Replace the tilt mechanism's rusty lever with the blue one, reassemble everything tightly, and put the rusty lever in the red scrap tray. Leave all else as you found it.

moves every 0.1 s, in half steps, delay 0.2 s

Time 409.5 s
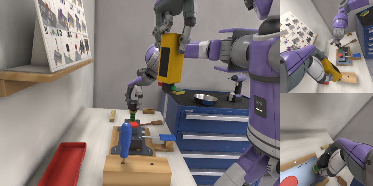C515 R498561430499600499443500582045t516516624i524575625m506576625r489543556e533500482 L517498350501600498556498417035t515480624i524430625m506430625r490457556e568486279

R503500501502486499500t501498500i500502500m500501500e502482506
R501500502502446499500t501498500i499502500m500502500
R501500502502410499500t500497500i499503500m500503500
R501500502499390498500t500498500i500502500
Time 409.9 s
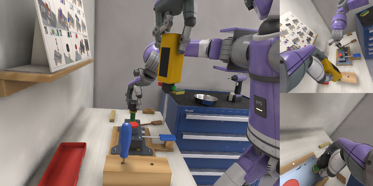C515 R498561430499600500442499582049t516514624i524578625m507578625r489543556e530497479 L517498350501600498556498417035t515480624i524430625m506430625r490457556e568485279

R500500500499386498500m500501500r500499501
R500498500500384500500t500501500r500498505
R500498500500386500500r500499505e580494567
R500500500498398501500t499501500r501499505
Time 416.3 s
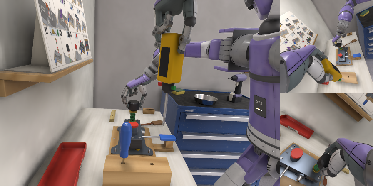C515 R498561429500600500400500499043t513517624i525574625m506576625r490543556e549499500 L517498350501600498556498417035t515480624i524430625m506430625r490457556e568485279

R501500502500518500500
R501498502500518500500e485494488
R501500502502516499500
R503500501502516499500
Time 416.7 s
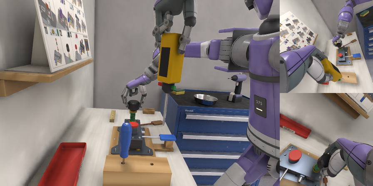C515 R498561429500600500400500507043t513517624i525574625m506576625r490543556e548499499 L517498350501600498556498417035t515480624i524430625m506430625r490457556e568485279

R501498502500518500500
R501500502499518498500
R501500502499518498500
R504498502502516499500t518546481i495475493m498475491
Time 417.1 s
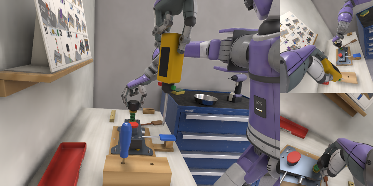C515 R498561429500600500401500515043t513517624i525573625m507576625r490543556e546499497 L517498350501600498556498417035t515480624i524430625m506430625r490457556e568486279

R504498502502518499500
R502500503500518500500
R502500503500518500500
R502500503501518497500
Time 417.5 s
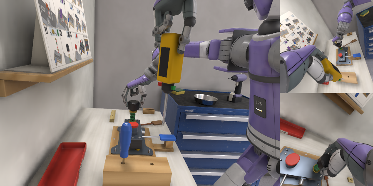C515 R498561429500600500403500523043t513518624i524574625m506576625r490543556e544499496 L517498349501600498556498417035t515480624i524430625m506430625r490457556e568486279

R502500503501518497500
R501500502500498500500
hold
hold
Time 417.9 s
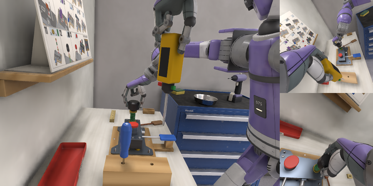C515 R498561429500600500404500529043t513517624i524574626m505576625r490543556e542500494 L517498349501600498556498417035t515480624i524430625m506430625r490457556e568486279

R500500500500506500500
hold
R503500501500498500500
R502500503499474498500
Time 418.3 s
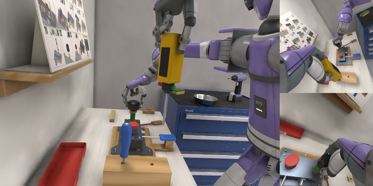C515 R498561429499600500403499524043t514517624i523574626m505575625r490543556e544500495 L517498350501600498556498417035t515480624i524430625m506430625r490457556e568486279

R502498503501460497500t512532491i498483496m500484495
R502498503502474499500t501508499i500496499m501497499
R502498499500494500500t494500500i501500500m501502500
Rt493499500i501500500m500503500
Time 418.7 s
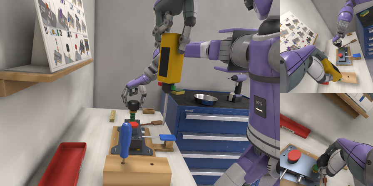C515 R498561430500600500400500504043t521517625i523575626m504574625r490543556e548499499 L517498350501600498556498417035t515480624i524430625m506430625r490457556e568486279

Rt495499500i500501500m500502500
R503500501500500500500t496499499i500501500m500502500
Rt497494499i500505500m500507500r500499502
R500500500t499492499i500510499m501511499r500498506
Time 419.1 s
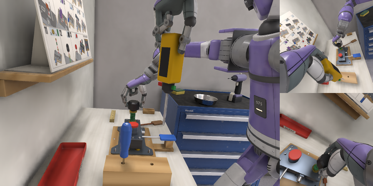C515 R498561430500600500400500504049t516514625i523578626m505578625r490543556e548499499 L517498350501600498556498417035t515480624i524430625m506430625r490457556e568486279

Rt500495500m501507500r500497507
Ri500502500m501502500r500498506
R500496500t501501500m501497500r500499504
R500486500t501501500
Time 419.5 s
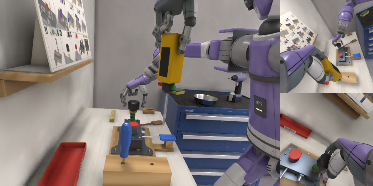C515 R498561430500600500400500504065t514508624i523587625m505587625r490541563e548499500 L517498350501600498556498417035t515480624i524430625m506430625r490457556e568486279

R501472502
R502456511500504500500r500500501
R507454529500514500500t500505500i500497499m500496500e518478512
R512478562500532500500t500508500i500497500m500497500e532486524
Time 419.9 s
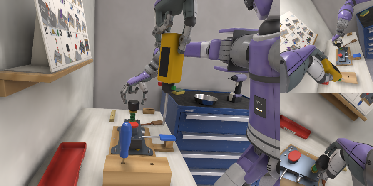C515 R498557430500600500400500504061t515508624i523585626m506584625r490540565e549498500 L517498350501600498556498417035t515480624i524430625m506430625r490457556e568486279

R519506588500548500500t500501500i501500500m500499500e545496533
R527522600499554498500t500504500i500497500m500498500
R533528595500556500500t501518498i499490499m500491498r500500498
R548544585502560499500t500501500i500499500m500499500r499500500
